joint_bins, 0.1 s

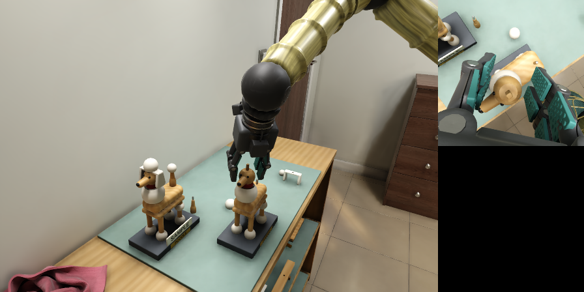R joints 129 19 48 96 111 80 137, 779 -109 216, 9 -37 -93, -98 -22 -1, 52. Torso joints 577. Camera 817 497 549, 4 -91 -42, -100 -5 2

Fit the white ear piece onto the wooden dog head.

129 128 128 128 129 129 128 119 128
